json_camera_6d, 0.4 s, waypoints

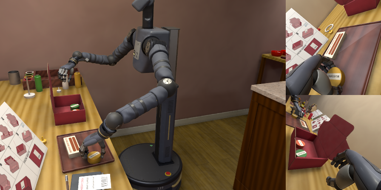R -538 -103 1695, -15 99 2, -31 -3 -95, 36, tips 15 21 124, 21 72 126, 4 73 126, -13 73 121, -27 75 109. L -223 274 1102, -2 93 37, 98 9 -17, 56, tips 15 -10 124, 21 -81 126, 4 -82 126, -12 -78 122, -28 -78 109. Base. Camera 1480, 2 -93 -37
{"right": {"position": [-0.538, -0.103, 1.695], "rotation": [0.938, 0.148, -0.313, -0.312, -0.033, -0.950], "gripper": 0.036, "thumb": [0.015, 0.021, 0.124], "index": [0.021, 0.072, 0.126], "middle": [0.004, 0.073, 0.126], "ring": [-0.013, 0.073, 0.121], "little": [-0.027, 0.075, 0.109]}, "left": {"position": [-0.223, 0.274, 1.102], "rotation": [0.188, -0.359, 0.914, 0.982, 0.090, -0.167], "gripper": 0.056, "thumb": [0.015, -0.010, 0.124], "index": [0.021, -0.081, 0.126], "middle": [0.004, -0.082, 0.126], "ring": [-0.012, -0.078, 0.122], "little": [-0.028, -0.078, 0.109]}, "base": [0.000, 0.000, 0.000]}

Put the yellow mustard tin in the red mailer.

{"right": {"position": [-0.538, -0.103, 1.696], "rotation": [0.939, 0.148, -0.311, -0.310, -0.031, -0.950], "gripper": 0.037, "thumb": [0.015, 0.021, 0.124], "index": [0.021, 0.072, 0.126], "middle": [0.004, 0.073, 0.126], "ring": [-0.013, 0.073, 0.121], "little": [-0.027, 0.075, 0.109]}, "left": {"position": [-0.223, 0.274, 1.102], "rotation": [0.191, -0.359, 0.914, 0.981, 0.092, -0.169], "gripper": 0.039, "thumb": [0.016, -0.024, 0.123], "index": [0.021, -0.075, 0.125], "middle": [0.004, -0.079, 0.125], "ring": [-0.012, -0.076, 0.122], "little": [-0.028, -0.077, 0.109]}, "base": [0.000, 0.000, 0.000]}
